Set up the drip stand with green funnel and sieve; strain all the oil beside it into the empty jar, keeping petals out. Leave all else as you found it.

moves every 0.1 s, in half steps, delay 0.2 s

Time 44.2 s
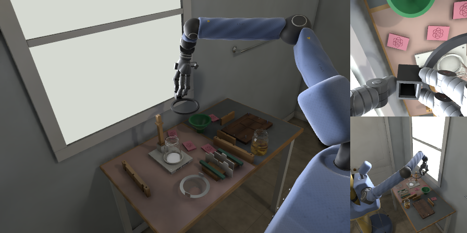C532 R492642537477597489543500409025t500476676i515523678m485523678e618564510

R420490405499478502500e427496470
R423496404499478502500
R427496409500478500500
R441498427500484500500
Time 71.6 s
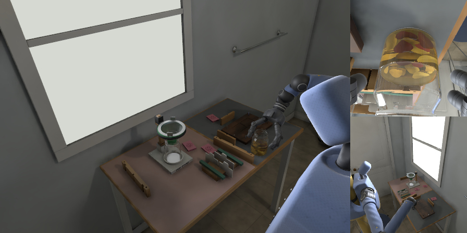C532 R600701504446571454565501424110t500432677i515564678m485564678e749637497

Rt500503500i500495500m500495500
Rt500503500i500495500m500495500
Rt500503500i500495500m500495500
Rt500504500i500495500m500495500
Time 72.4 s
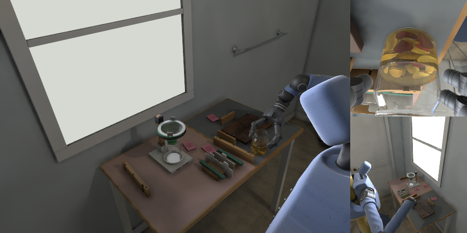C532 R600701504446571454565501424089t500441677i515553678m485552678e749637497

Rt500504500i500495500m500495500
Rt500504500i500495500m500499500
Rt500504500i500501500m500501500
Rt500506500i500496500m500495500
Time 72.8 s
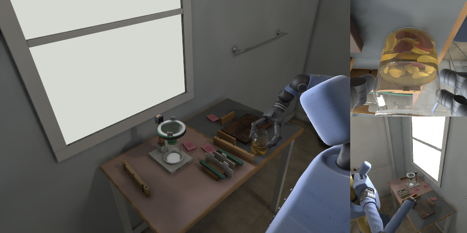C532 R600701504446571454565501424080t500446677i515548678m485549678e749637497

Rt500515499i500489499m500488499
Rt500522496i500481497m500481497
Rt500522496
Rt500524496i500481497m500481497
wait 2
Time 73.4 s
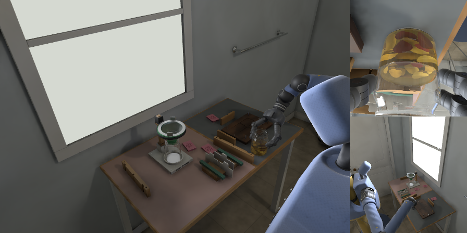C532 R600701504446571454565500424077t500448677i515547678m485547678e749637497

R499470497
R499440497e501504498
R496410495501504498500e501498498
R494388494499508497500e502484497
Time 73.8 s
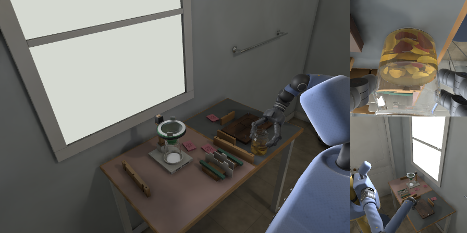C532 R600695504446571454565501424077t500448677i515547678m485547678e749637497

R489376491498514496500
R485378491498518496500
R483382490499520495500
R481380486499520495500
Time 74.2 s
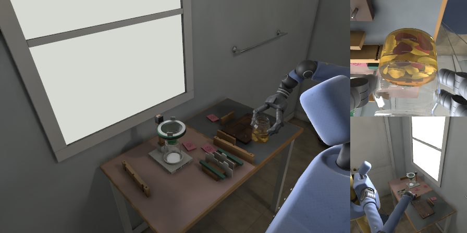C532 R598671503444572460557498418077t500448677i515547678m485547678e748632497

R472384481496522495500e486454503
R461390476496524495500e480444506
R444400469497526493500e471436513
R429418459495528492500e458432519
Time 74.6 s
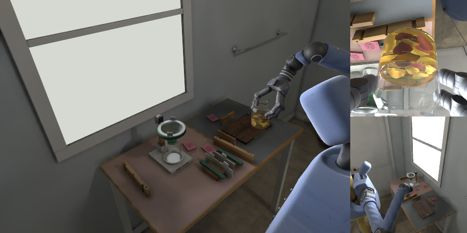C532 R593650500442574467544495410077t500448677i515547678m485547678e744621499

R414438453494528494500e450432521
R404458446495526497500e442432523
R399476443495524497500e431430526
R399490443495524497500e424430524
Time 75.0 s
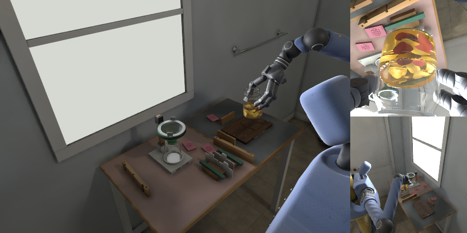C532 R574633490440577479521489403077t500448677i515546678m485547678e731603504

R398496445495522497500e414432525
R398496445495522497500e405432522
R396496444497522498500e398430518
R397496442496522500500e392432512
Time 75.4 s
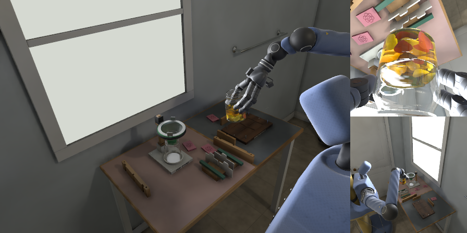C532 R551633479441579486503485401077t500448677i515546678m485547678e709584509

R397496442494522499500e385434508
R398496445494522499500e378438501
R395496446494522499500e376438493
R397496447494522499500e375444487
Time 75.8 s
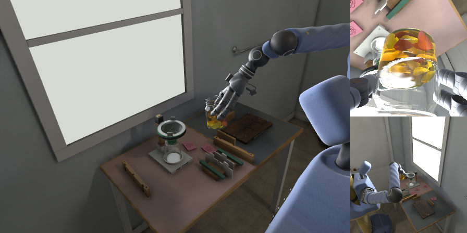C532 R529633467441581493486482403077t500448677i515546678m485547678e682567510

R400504456489520495500e379464492
R407514472483518494500e390488504
R423532500473514491500e418526527
R442546526463510487500e445560548
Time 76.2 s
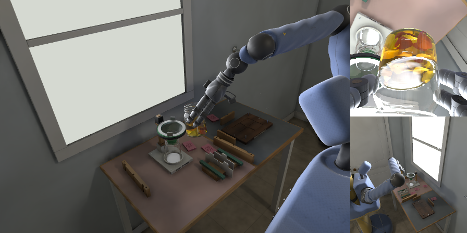C532 R509634458443582496472476407077t500448677i515546678m485547678e654557508

R462552543460506485500e469578559
R476548547463502487500e482582557
R483542539468500490500e489574549
R487532529475500492500e492558537
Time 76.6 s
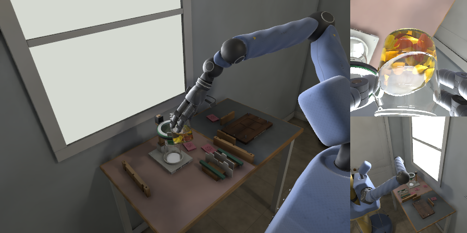C532 R497646465453584475461454420077t500448677i515546678m485547678e644571518

R492516516486500496500e498534520
hold
hold
R500494496500500500500
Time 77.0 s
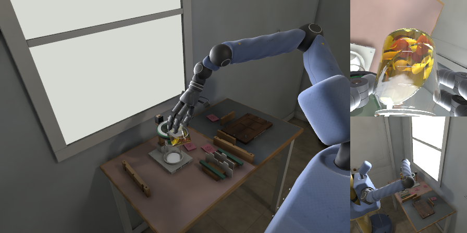C532 R495651469456582464460447426076t500448677i515546678m485547678e643578523

hold
hold
hold
hold
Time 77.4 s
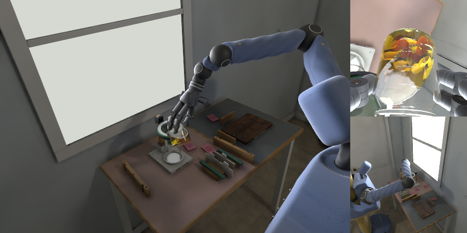C532 R495651469456582464460447426076t500448677i515546678m485547678e643578523

hold
hold
hold
hold
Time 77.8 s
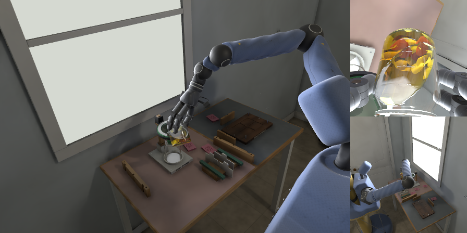C532 R495651469456583464460447426076t500448677i515546678m485547678e643578523

hold
hold
hold
hold
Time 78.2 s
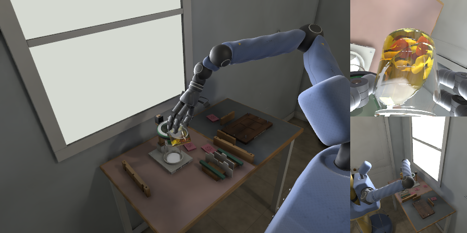C532 R495651469456583464460447426076t500448677i515546678m485547678e643578523

hold
hold
R499492502490500497500
R497490505481500493500
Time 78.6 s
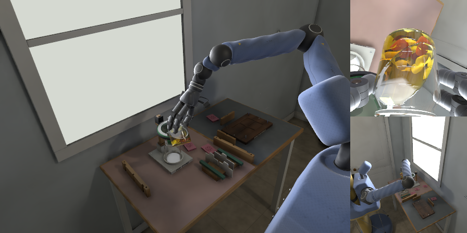C532 R495651469456583464460447426076t500448677i515546678m485547678e643578523

R495492509474498489500
R492492509471498487500
R493492508472500488500
R496492507476500490500
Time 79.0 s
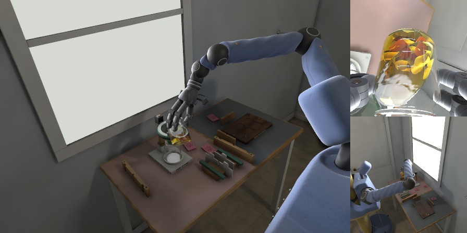C532 R495649470461579452457439434076t500448677i515546678m485547678e640585526

R496494507479500492500e493532515
R497494505483500494500e495526511
R498494503486500496500
R497494501489500498500
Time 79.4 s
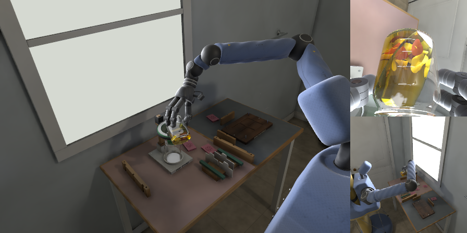C532 R494649472467572439452432445076t500448677i515546678m485547678e638591529

R498496499490500497500
R498496499490500497500
R498494499490500497500
R500494500490500497500
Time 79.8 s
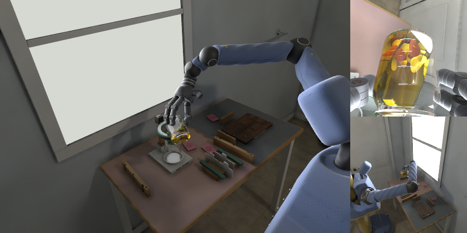C532 R494648472469568433450429451076t500448677i515546678m485547678e637596531

R500496500492500498500
R501496498492500498500
R499494497490500497500
R498494499490500497500
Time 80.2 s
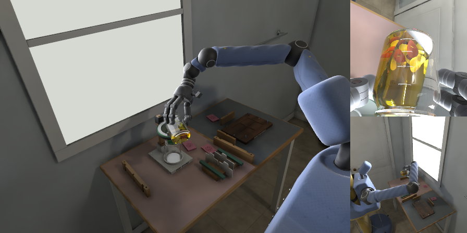C532 R494648473470563429448426456076t500448677i515546678m485547678e637599532

R498496499491500495500
R498498499491500495500
R498498499492500498500
R500496500492500498500
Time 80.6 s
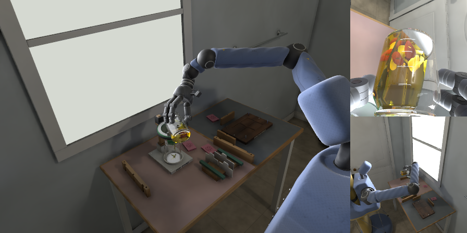C532 R494648473472560425446426461076t500448677i515546678m485547678e636603534

R500496500490500497500
R498496499490500497500
R498496499490500497500
R498496499490500497500
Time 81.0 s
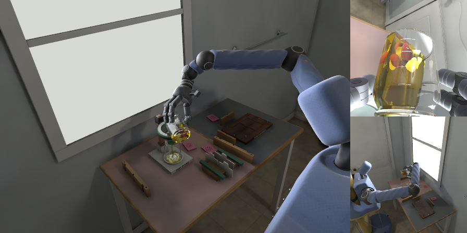C532 R494648473473556421444425465076t500448677i515546678m485547678e635607535

R498498499492500498500
R498496499492500498500
R498496499490500497500
R499496502490500497500
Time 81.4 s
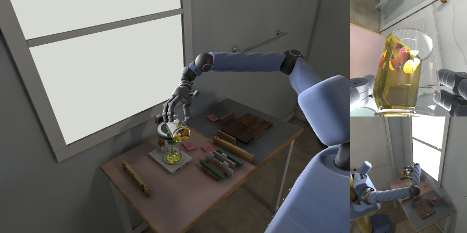C532 R493648474475551418442424471076t500448677i515546678m485547678e634611536

R499496502490500497500
R498496499490500497500
R498496499490500497500
R498496499490500497500
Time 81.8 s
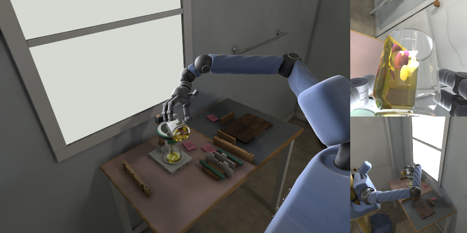C532 R493648474476545414440423476076t500448677i515546678m485547678e634616537

R499496502490500497500
R499496502490500497500
R497496501490500497500
R497496501490500497500
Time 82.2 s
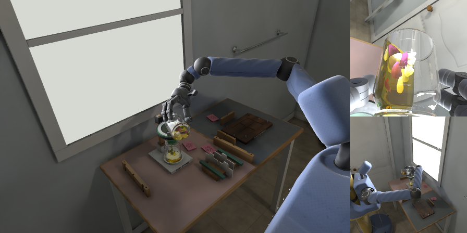C532 R493647475477541412439423481076t500448677i515546678m485547678e633621538

R497496501489500495500
R499496502489500495500
R498498503489500495500
R496496502488500497500
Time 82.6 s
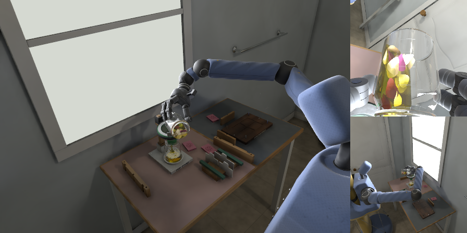C532 R493647476478534408436424487076t500448677i515546678m485547678e632627539

R497498501486500496500
R498498503487500494500
R497498505485500493500
R495496504484500495500
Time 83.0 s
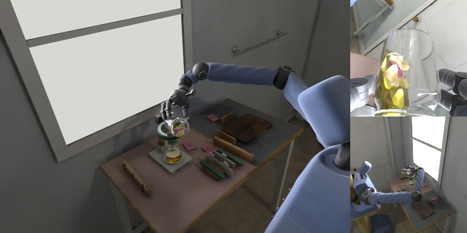C532 R492647477479526406433426494076t500448677i515546678m485547678e631634540

R496500502484500495500
R498498503484500495500e499542502
R497498505483500494500
R496496507483500494500
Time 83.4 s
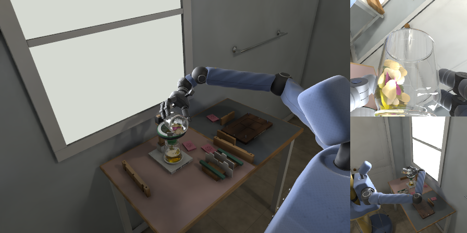C532 R491647478480517404431428502076t500448677i515546678m485547678e630644541

R494498506484500492500
R496494507484500492500
R497496505483500494500
R497496505483500494500
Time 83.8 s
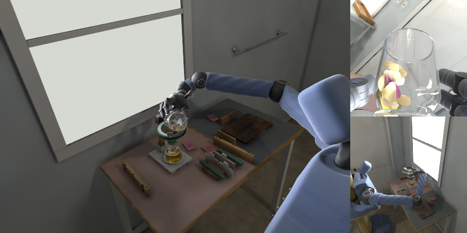C532 R491646481481506402427432510076t500448677i515546678m485547678e629655541

R495496504484500495500
R496496502488500497500
R496496502489500495500
R498496503489500495500
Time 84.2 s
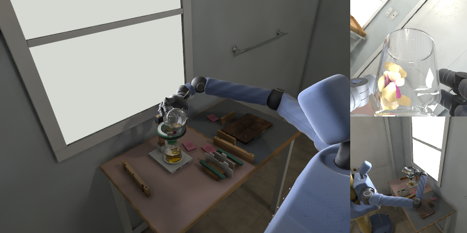C532 R490646482481496402424437518076t500448677i515546678m485547678e627666539

hold
hold
hold
hold
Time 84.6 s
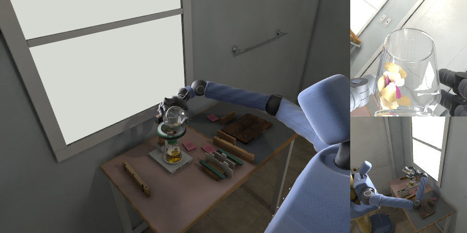C532 R490645483480490402423440521076t500448677i515546678m485547678e627671539

hold
hold
hold
hold
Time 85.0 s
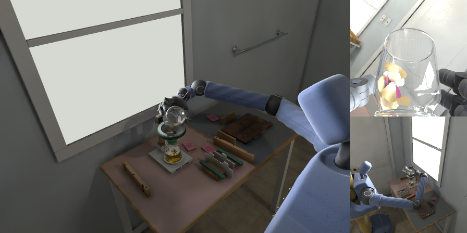C532 R490645483481490402423440521076t500448677i515546678m485547678e627671539

hold
R499498495
hold
hold
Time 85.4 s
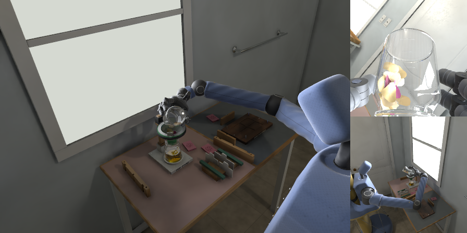C532 R490645483481490402423440521076t500448677i515546678m485547678e627671539

hold
hold
hold
hold
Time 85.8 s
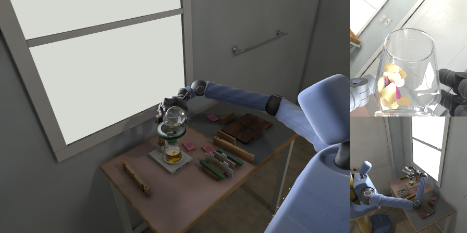C532 R490645483481490402423440521076t500448677i515546678m485547678e626671539

hold
hold
hold
hold
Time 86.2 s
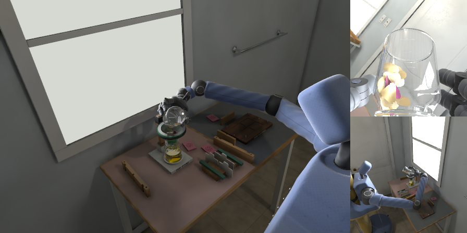C532 R490645483481490402423440521076t500448677i515546678m485547678e626671539

hold
hold
hold
hold
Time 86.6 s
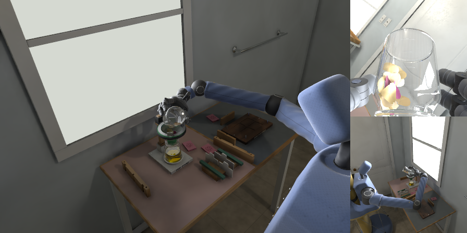C532 R490645483481490402423440521076t500448677i515546678m485547678e626671539

hold
hold
hold
hold
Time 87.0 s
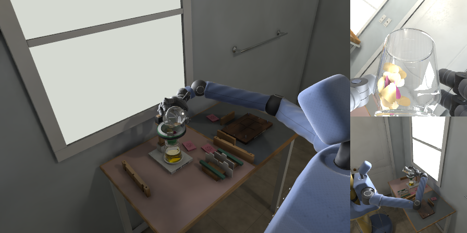C532 R490645483481490402423440521076t500448677i515546678m485547678e626671539

hold
hold
hold
hold
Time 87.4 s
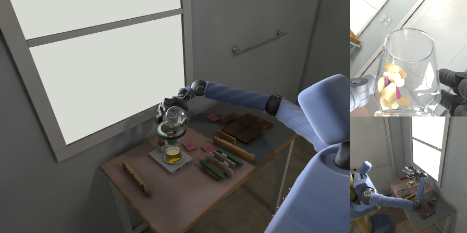C532 R490645483481490402423440521076t500448677i515546678m485547678e626671539

hold
hold
hold
hold
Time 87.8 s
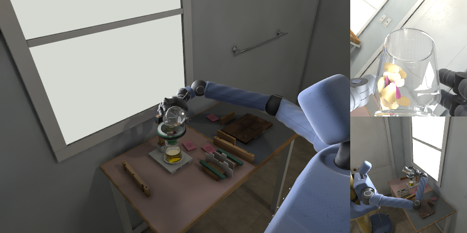C532 R490645483481490402423440521076t500448677i515546678m485547678e626671539

hold
hold
hold
hold
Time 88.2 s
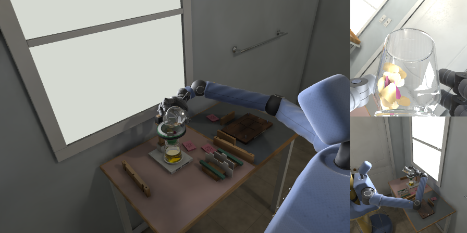C532 R490645483481490402423440521076t500448677i515546678m485547678e626671539

hold
hold
hold
hold
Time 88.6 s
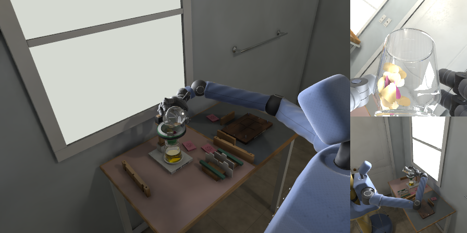C532 R490645483481490402423440521076t500448677i515546678m485547678e626671539

hold
hold
hold
hold
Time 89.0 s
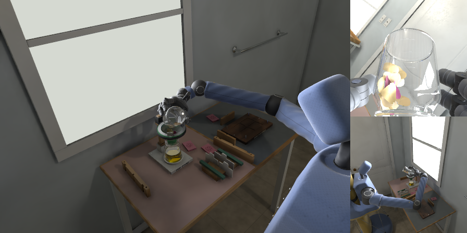C532 R490645483481490402423440521076t500448677i515546678m485547678e626671539

hold
hold
hold
hold
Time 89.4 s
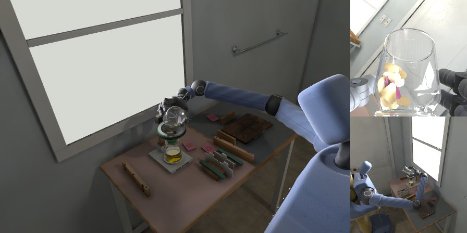C532 R490645483481490402423440521076t500448677i515546678m485547678e626671539

hold
hold
hold
hold
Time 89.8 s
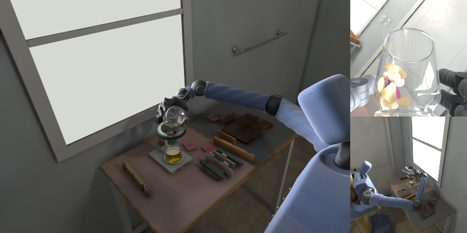C532 R490645483481490402423440521076t500448677i515546678m485547678e626671539

hold
hold
hold
hold
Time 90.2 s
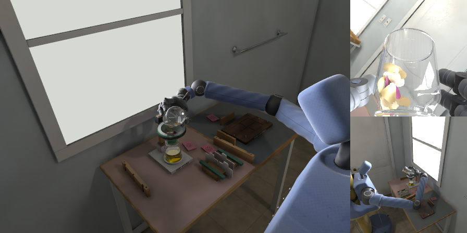C532 R490645483481490402423440521076t500448677i515546678m485547678e626671539

hold
hold
hold
hold
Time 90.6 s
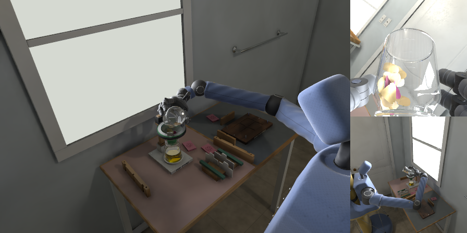C532 R490645483481490402423440521076t500448677i515546678m485547678e626671539

hold
hold
hold
hold
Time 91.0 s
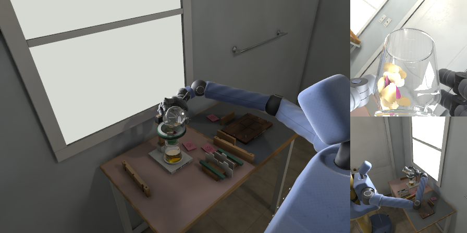C532 R490645483481490402423440521076t500448677i515546678m485547678e626671539

hold
hold
hold
hold
